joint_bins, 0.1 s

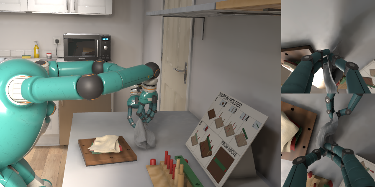R joints 114 71 -72 82 110 -86 10, 592 -220 140, 1 27 -96, 88 45 13, 0, tips 0 -15 144, 12 -2 145, -12 -2 146. L joints 119 36 -82 72 -69 64 52, 569 -90 66, -5 -43 -90, 99 -11 0, 0, tips 0 7 146, 12 -4 147, -12 -3 147. Torso joints 361. Base. Camera 305 -1546 559, 19 96 -22, 98 -18 3

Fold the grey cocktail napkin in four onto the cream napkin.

130 126 128 128 127 127 136 0 128 128 128 128 128 128 128 128 128 132 130 127 127 128 135 129 0 128 128 128 128 128 128 128 128 128 128 128 128 128
